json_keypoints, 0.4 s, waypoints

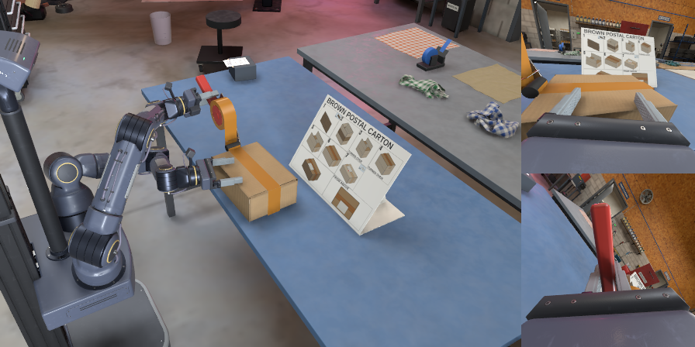R 624 171 233, 100 4 1, 1 -48 88, 22. L 552 -122 115, 97 -23 -4, -23 -97 0, 100. Base. Camera -16 -1264 1083, 40 68 -61, 87 -50 1
{"right": {"points": [504.5, 166.9, 232.1, 624.1, 181.3, 214.5, 624.6, 161.2, 251.1]}, "left": {"points": [435.0, -94.2, 120.1, 537.7, -180.3, 114.8, 565.5, -63.6, 114.6]}, "base": [0.0, 0.0, 0.000]}

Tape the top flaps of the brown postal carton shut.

{"right": {"points": [507.9, 165.3, 216.4, 627.7, 174.2, 208.1, 628.0, 164.2, 225.5]}, "left": {"points": [435.3, -94.0, 115.6, 537.6, -180.3, 106.7, 565.7, -63.6, 106.8]}, "base": [-0.2, 0.2, 0.000]}
